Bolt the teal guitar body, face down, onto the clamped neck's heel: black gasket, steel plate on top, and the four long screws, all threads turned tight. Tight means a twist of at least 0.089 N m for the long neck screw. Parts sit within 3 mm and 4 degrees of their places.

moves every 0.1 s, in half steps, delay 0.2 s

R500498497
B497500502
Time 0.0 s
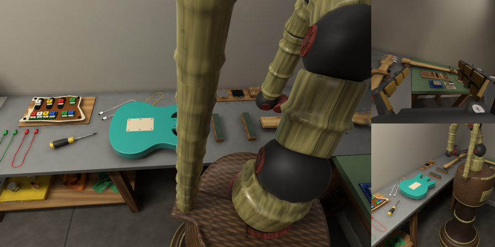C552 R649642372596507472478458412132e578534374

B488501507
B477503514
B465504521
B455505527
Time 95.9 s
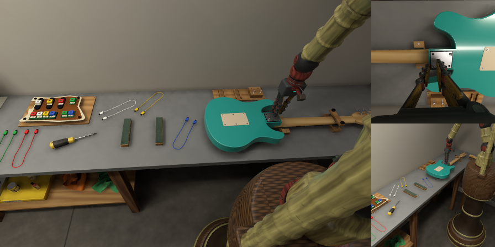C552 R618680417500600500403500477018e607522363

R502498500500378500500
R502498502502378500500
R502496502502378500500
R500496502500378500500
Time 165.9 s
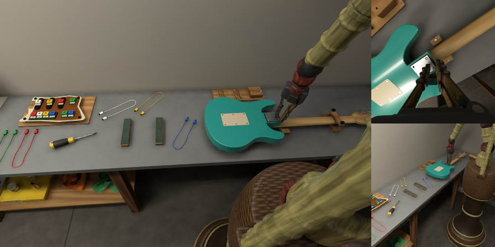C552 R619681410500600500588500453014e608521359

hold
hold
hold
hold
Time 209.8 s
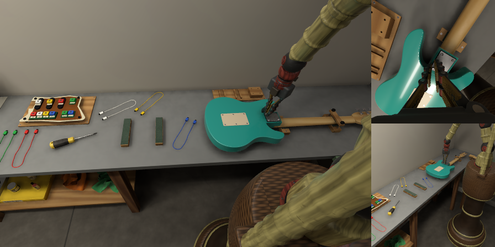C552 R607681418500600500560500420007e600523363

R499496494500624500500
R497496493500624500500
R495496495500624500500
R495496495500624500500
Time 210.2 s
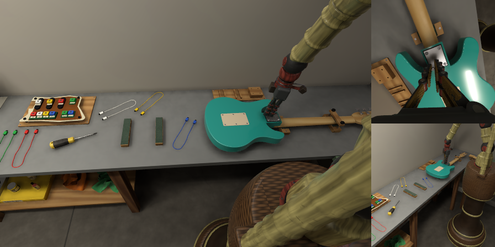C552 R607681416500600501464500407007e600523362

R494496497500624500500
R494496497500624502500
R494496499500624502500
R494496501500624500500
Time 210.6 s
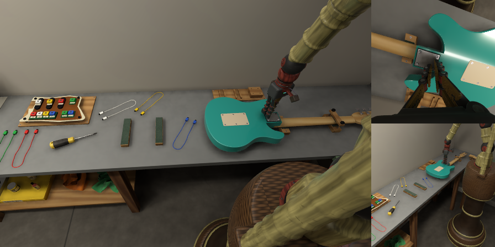C552 R606681415500600500408501460007e599522362

R494496501500622500500
R495496503502622500500
R495496503502624500500
R497496506500622500500
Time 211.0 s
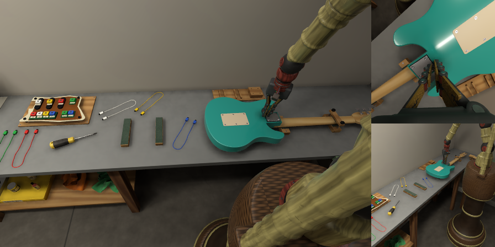C552 R605681415500600500412500547007e599522362

R499496506500622500500
R499496506502622500500
R501496504502622498500
R503496505500622498500
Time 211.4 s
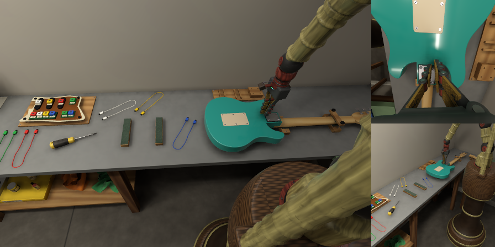C552 R604681416500600499482500598007e598523363

R503496505500622500500
R506496503500622500500
R506496501500622500500
R506496501500614498510
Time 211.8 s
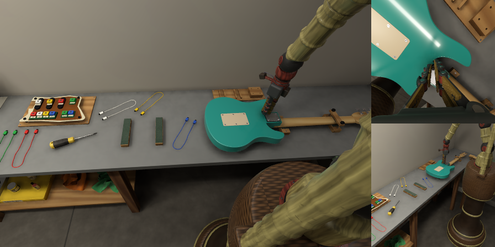C552 R604681418500600500566500576008e599523363

R504496499500574498500
hold
hold
R498496498
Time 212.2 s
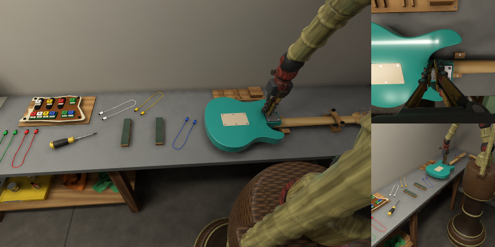C552 R605681419500600500600500508009e599523363

R498498498500500500500
R500496498500492500500
R499492494500450500500
R498488491500404500500
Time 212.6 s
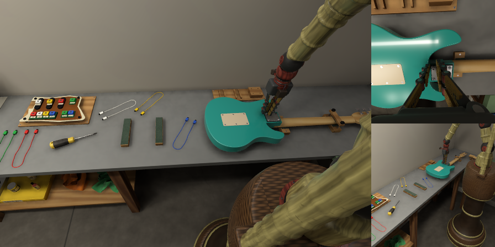C552 R605681419500600500600500508018e599523363

R498490491502382500500
R499494494502378500500
R499498494500378500500
R499498494498378500500
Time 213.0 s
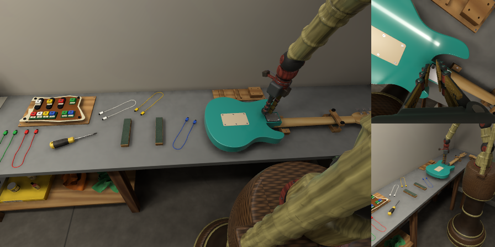C552 R605680418500600501579500561018e599522362

R499498494500378500500
R501498494500378500500
R503496493500378500500
R503496494500378500500
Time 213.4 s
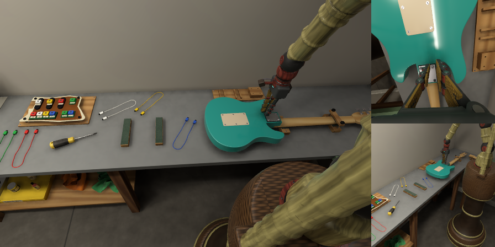C552 R605680417500600501490499600018e599522362

R503496494500378500500
R503498496500378500500
R504496499500378500500
R504496499500378500500
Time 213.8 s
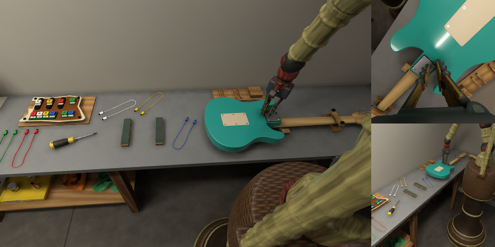C552 R605680416500600500416500555018e599521362

R504496499500378500500
R504498499500378500500
R504498501500376500500
R502498500500376500500
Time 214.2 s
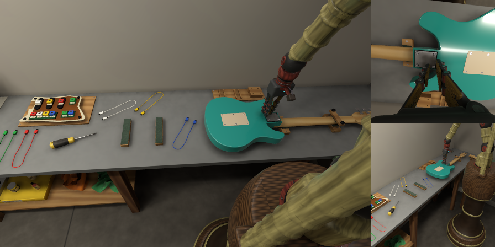C552 R606680416500600500402500480018e599521362

R502496500500378500500
R502496500500378500500
R500496502502378500500
R500498502502378500500
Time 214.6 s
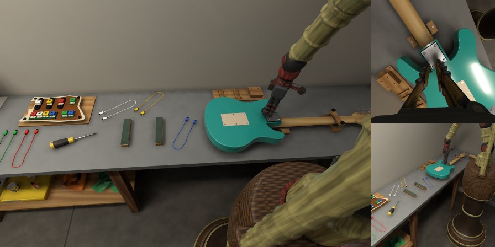C552 R606680417500600500455500410018e600522362

R500500502500378500500
R500502502500378500500
R499502504500378500500
R499502504500386500482
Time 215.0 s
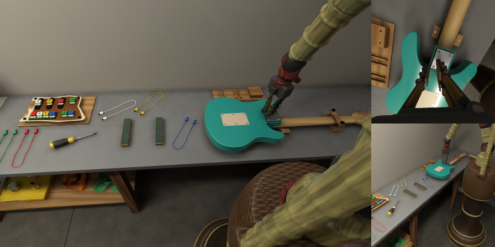C552 R606680418500600500552500415018e600522362

R498500502502426500500
hold
R500496498500496500500
R500496498
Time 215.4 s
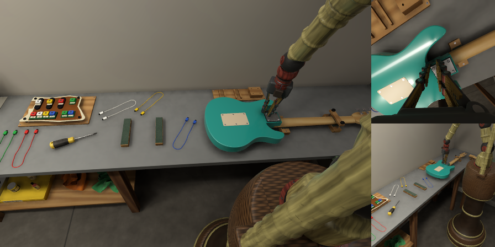C552 R606681419500600500593500463018e599523363

hold
hold
hold
hold
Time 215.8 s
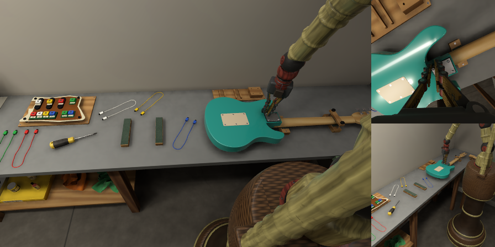C552 R606681419500600500594500465008e599523363

hold
hold
hold
R501498496500550500500
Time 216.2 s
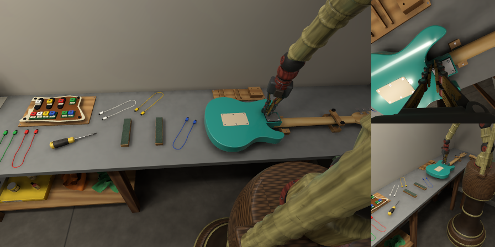C552 R606681419500600500594500465007e599523363

R503498494500600500500
R503498494500622500500
R503498493500624500500
R502498492500624500500
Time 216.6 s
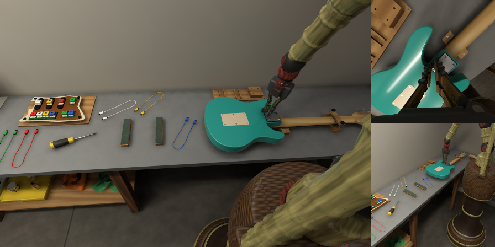C552 R607681418500600500569500427007e600523363

R499498494500624500500
R497498493500624500500
R497498493500624500500
R495498495500624500500
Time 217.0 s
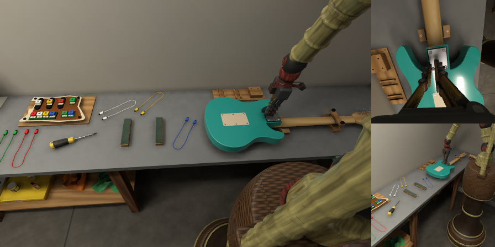C552 R607681416500600500486500401007e600523363

R495498495500624500500
R494498497500624500500
R494498499500624502500
R494498501502624502500
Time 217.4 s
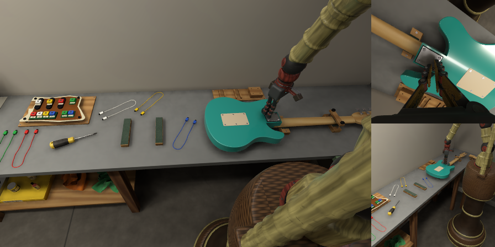C552 R607682415500600500413500450007e600522362

R494498501502622500500
R493498503500622500500
R495498503500624500500
R495498505502624500500
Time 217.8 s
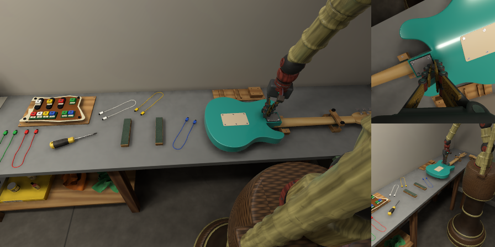C552 R605682415500600500407500536007e599522362

R497498506502624500500
R499498506502622500500
R501498506500622500500
R501498506500622500500
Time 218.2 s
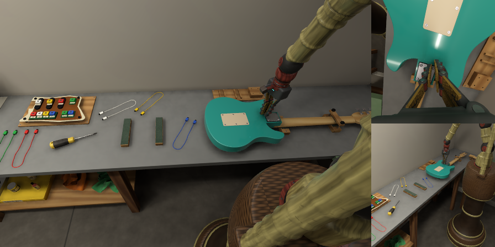C552 R604682416500600500461500592007e598523363

R503498505500622500500
R503498505500622498500
R506498503500622498500
R506498501500622498500
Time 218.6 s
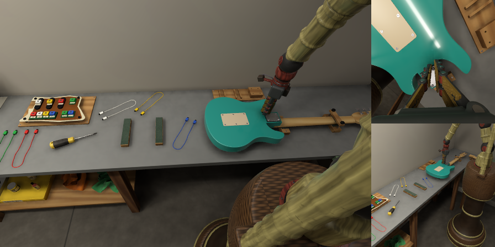C552 R604682418499600500557501582007e599523363

R506498501502614500510
R504498499500572500500
R500498498500528500500
hold
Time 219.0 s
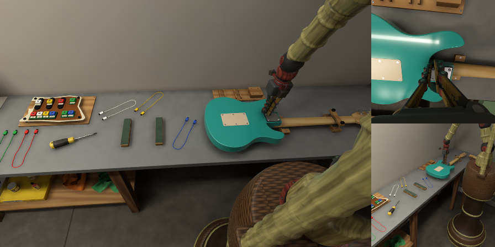C552 R605682419499600500599501513007e599523364

hold
hold
R501496496500490500500
R499490494500450500500
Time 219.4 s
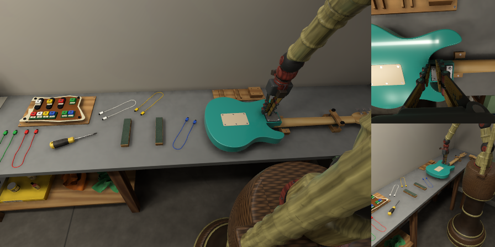C552 R605682419499600500600501508016e599524364

R500486492502406500500
R498486491502382500500
R497492493500378500500
R499498496500378500500
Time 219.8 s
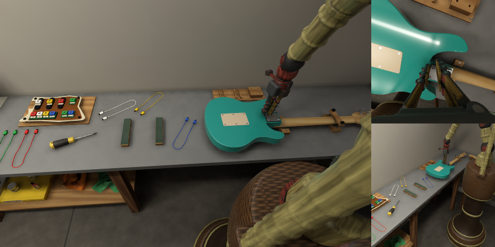C552 R605681418499600500591500542018e599522363

R499498496500378500500
R501498494500378500500
R501496494502376500500
R502496492502378500500
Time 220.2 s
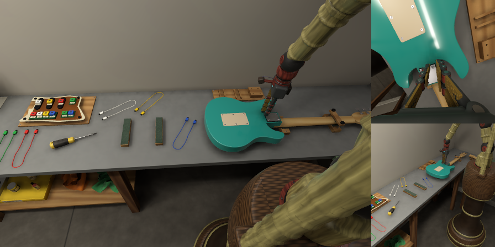C552 R605680417500600500513500599018e599522362

R503496494500378500500
R503498496500378500500
R504498499500378500500
R505496497500378500500
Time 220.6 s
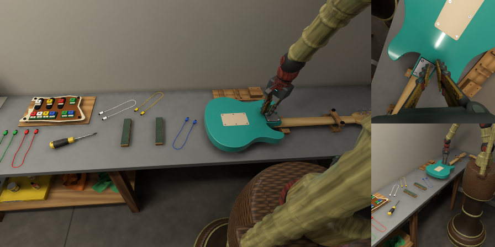C552 R605680416500600501439499579018e599522362

R505496497500378500500
R505496497500378500500
R504498499500376500500
R504498501502376500500
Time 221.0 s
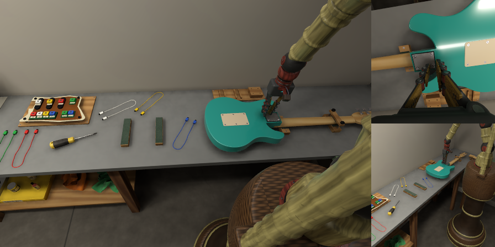C552 R606680416500600500400500491018e599522361

R502496502502378500500
R502496500500378500500
R502496502500378500500
R500498502500378500500
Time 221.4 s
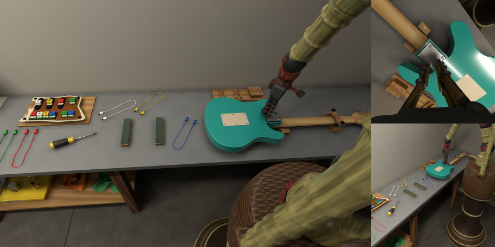C552 R606680417500600501446500416018e600522362

R500498502502378500500
R500500502502378500500
R502502502502378500500
R499504504500378500500
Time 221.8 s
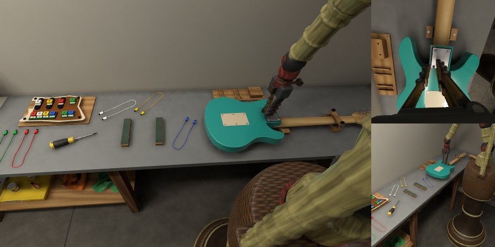C552 R606680417500600500521500402018e600522362

R497504504500386500483
R498502502500426500500
hold
R500496498502496500500
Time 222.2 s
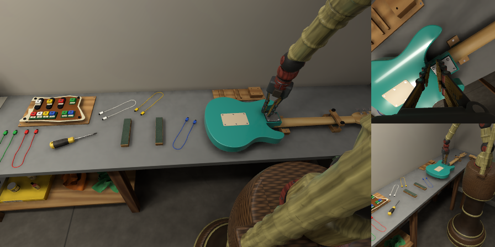C552 R606682419500600500592500460018e600524363

hold
hold
hold
hold
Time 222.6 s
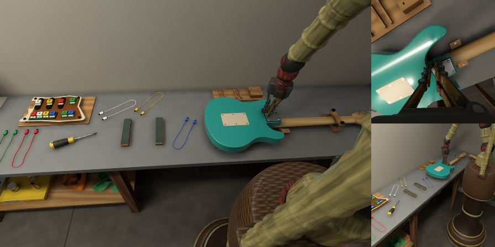C552 R606682418500600500594501465008e600524363

hold
hold
R500496498500550500500
R503496496500598500500
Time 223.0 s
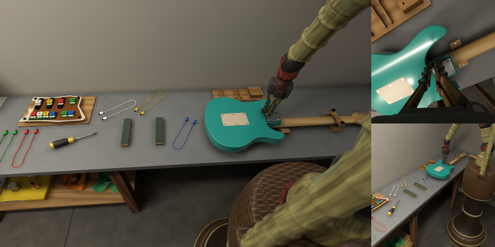C552 R606682418500600500594500465007e600524363

R503496494500620500500
R503496494500622500500
R501496494500622500500
R499496494500622500500
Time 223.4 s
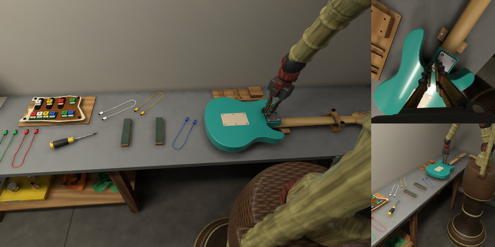C552 R607682418500600501552501414007e600524363

R499496494500622500500
R497496493500622500500
R495496495500622500500
R495496495500622502500
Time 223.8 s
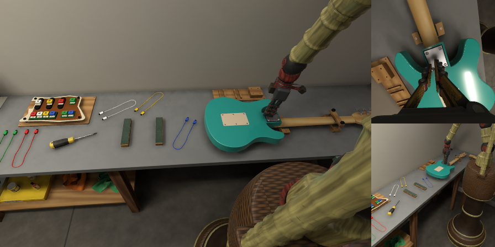C552 R607682416500600501477501403007e600523362

R494496497500622502500
R494494499500622502500
R494494499500622500500
R494494501502622500500
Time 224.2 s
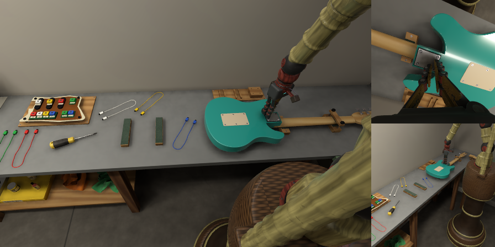C552 R606682415500600500410500456007e600523362

R493494503502622500500
R495494503502622500500
R495494505502622500500
R497494506500622500500
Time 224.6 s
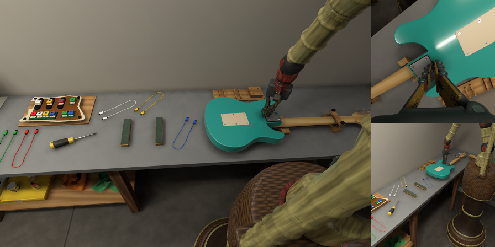C552 R605682415500600500409500541007e599523362

R499494506500622500500
R499494506502622500500
R501494506502620500500
R503494505500620500500
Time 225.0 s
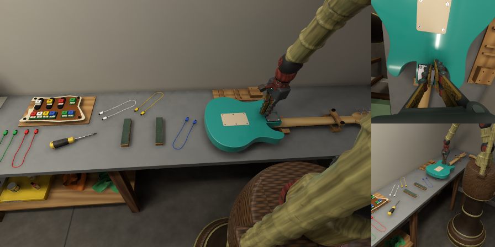C552 R604682417500600500485500599008e598523363

R503494505500620500500
R506494503500620498500
R506496503500620498500
R506496501500612500500
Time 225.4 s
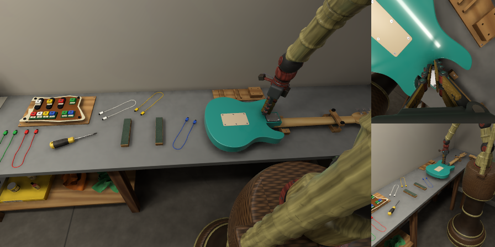C552 R604682418499600500567500574008e599523363

R504496499500572500500
R500496498500528500500
hold
Re499496516
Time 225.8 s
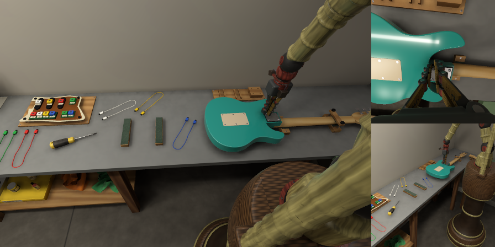C552 R605682419499600500598501519008e599524364

hold
hold
R498496498500500500510
hold
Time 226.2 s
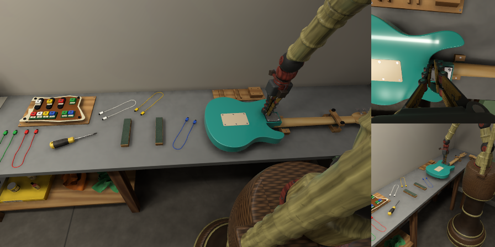C552 R605682419500600500598500519007e599523364

hold
hold
hold
hold
R503494496
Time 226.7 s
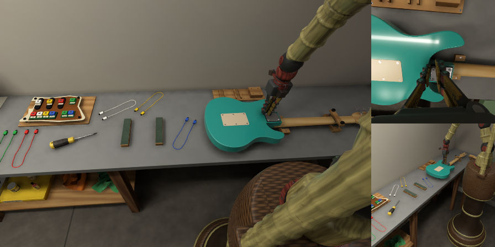C552 R605682419500600500598500519017e599523364

R503484496
R498472498
R487466495502496500500
R471464490500490500505
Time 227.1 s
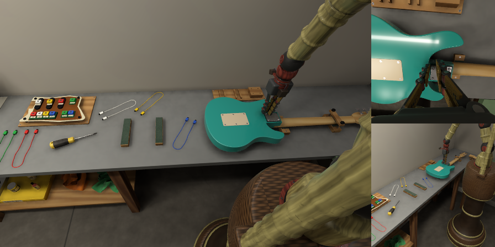C552 R605680419500600500598500519018e599522364

R445458487498482498500
R422454483496472497509
R392458477492460498500
R371466471488452498514
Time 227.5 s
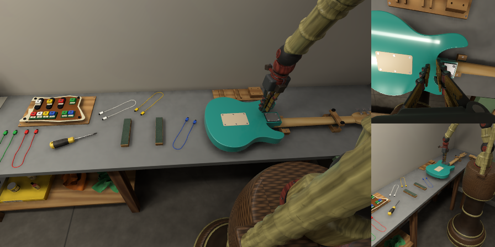C552 R597672417501600500596500528018e595517359

R360476467486448497500
R356482466486446497507
R356486466488444498500
R357490469489444496507
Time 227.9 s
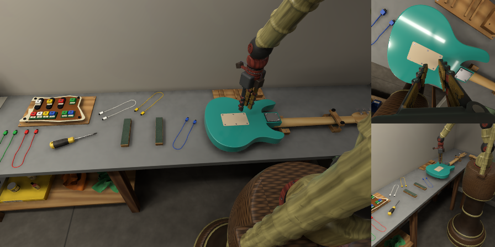C552 R573667412504600494583500556032e580513355

R357494469491446496500
R357496469491446496507
R358498467491448494500
R355498468493450495505
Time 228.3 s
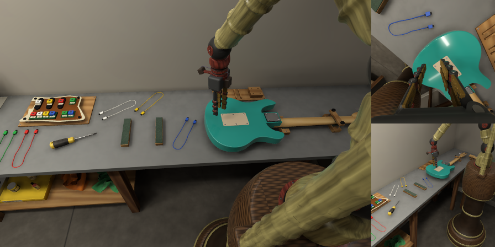C552 R538665404513598489550503586043e560514353

R355502468495450495500
R357502470497452495500
R357506469497454495500
R357506469498456498500
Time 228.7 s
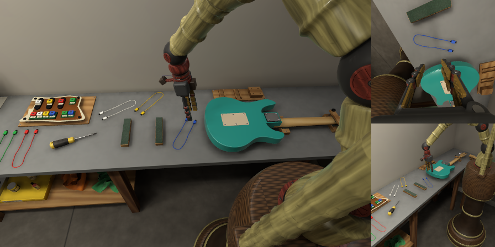C552 R511665399522597491520505598050e540520349

R357508469500458498500
R359510469502460498500
R361514469504464501500
R367516472506470503500
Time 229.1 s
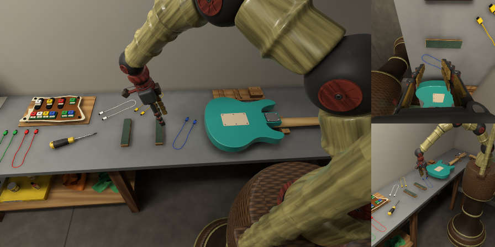C552 R476667392529596499483506598050e521530343

R384518476505478505500
R410520481505486507500
R439516488504492509500
R461510492503496507500
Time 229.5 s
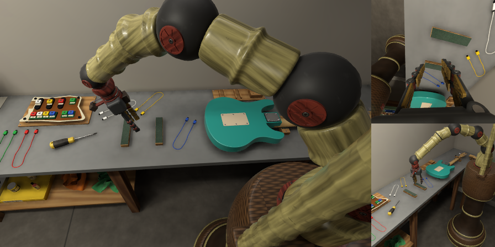C552 R451670386528596508465503594050e506542337

R482502497501498504500
hold
hold
hold
